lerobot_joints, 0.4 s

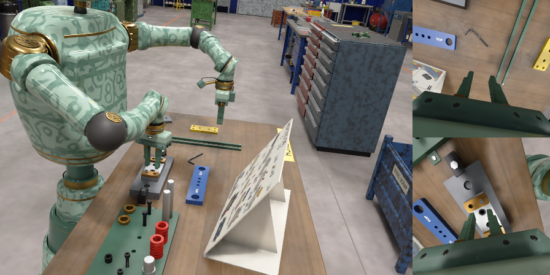R joints 72 16 -96 114 100 -106 45, 304 -11 71, 0 0 -100, -100 2 0, 26. L joints 94 55 -99 108 117 -97 96, 442 268 165, 0 -1 -100, -23 97 -1, 35. Torso joints 420. Base. Camera 786 -957 663, -28 87 -42, 94 34 9
{"right_j1.pos": 71.9, "right_j2.pos": 15.8, "right_j3.pos": -96.4, "right_j4.pos": 114.2, "right_j5.pos": 99.6, "right_j6.pos": -106.3, "right_j7.pos": 45.2, "right_grip.pos": 24, "left_j1.pos": 94.2, "left_j2.pos": 54.8, "left_j3.pos": -99.3, "left_j4.pos": 107.9, "left_j5.pos": 117.2, "left_j6.pos": -97.3, "left_j7.pos": 96.4, "left_grip.pos": 32, "t1.pos": 419.9, "forward.pos": 0.0, "left.pos": 0.0, "turn_left.pos": 0.0}

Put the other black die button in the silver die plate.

{"right_j1.pos": 74.8, "right_j2.pos": 32.3, "right_j3.pos": -94.2, "right_j4.pos": 123.2, "right_j5.pos": 102.4, "right_j6.pos": -105.8, "right_j7.pos": 33.5, "right_grip.pos": 27, "left_j1.pos": 94.2, "left_j2.pos": 54.8, "left_j3.pos": -99.3, "left_j4.pos": 107.9, "left_j5.pos": 117.1, "left_j6.pos": -97.2, "left_j7.pos": 96.3, "left_grip.pos": 32, "t1.pos": 419.9, "forward.pos": 0.0, "left.pos": 0.0, "turn_left.pos": 0.0}
